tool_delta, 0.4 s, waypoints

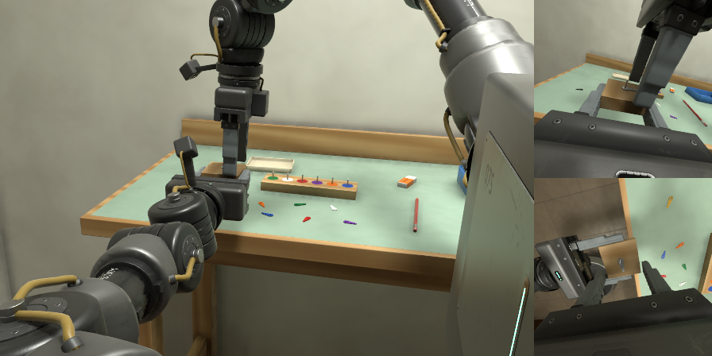R -44 234 763, -4 100 1, 16 0 99, 65. L -62 262 767, 16 0 99, 99 0 -16, 59. Camera 1193, 1 32 95, 100 -3 0

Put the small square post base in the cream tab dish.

R516501499500534500507 L499500500500500500488
